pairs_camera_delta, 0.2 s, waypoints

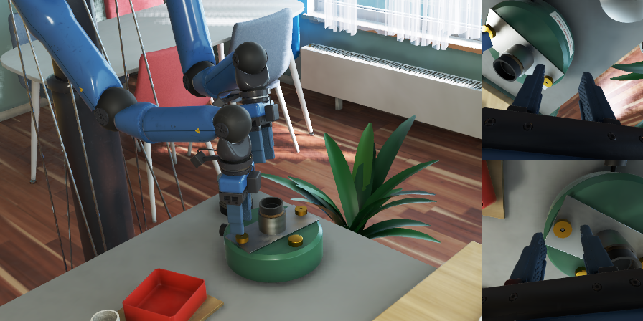R -1 127 1508, 7 89 45, 28 -45 85, 46. L 51 -10 1650, 14 98 12, 42 -17 89, 46. Base. Camera 912, -7 -89 -45

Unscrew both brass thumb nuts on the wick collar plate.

R: position x=+0 y=+0 z=+0 rotation rx=+0.1 ry=+0.1 rz=-0.1 | L: position x=+15 y=+16 z=-12 rotation rx=+7.2 ry=+23.9 rz=+3.8 | base forward=+0 left=+0 turn_left=+0.0
